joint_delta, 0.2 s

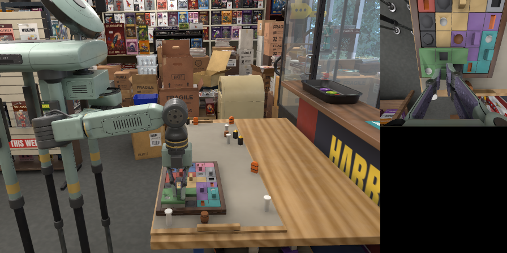R joints 105 100 -80 104 -78 97 -89, 527 -380 74, 0 0 -100, 100 -1 0, 11. Torso joints 618. Base. Camera 564 -1132 550, 0 94 -34, 100 -1 -2

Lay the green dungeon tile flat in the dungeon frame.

R500498497502496497500489 B500500500
